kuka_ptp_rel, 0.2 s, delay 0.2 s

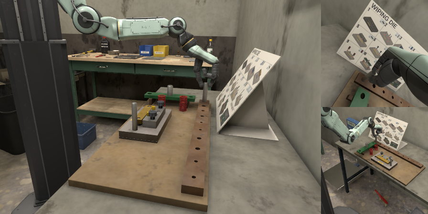R joints -71 28 65 -14 -55 23, 333 656 122, 3 4 -100, 61 79 6, 7, tips 20 37 149, 21 73 151, 8 52 90, -13 48 79. Torso joints 839. Base. Camera 1065 107 321, -86 39 -33, 41 91 2

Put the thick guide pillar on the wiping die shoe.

PTP_REL {A1 0.00, A2 -0.06, A3 0.13, A4 0.01, A5 -0.05, A6 -0.01}
GRIP(0.0)
SET_thumb({thumb_x 1.9, thumb_y 14.3, thumb_z -5.1})
SET_index({index_x 2.1, index_y -12.2, index_z -5.1})
SET_middle({middle_x 0.4, middle_y -0.1, middle_z -3.6})
SET_ring({ring_x 0.0, ring_y 0.3, ring_z -3.4})
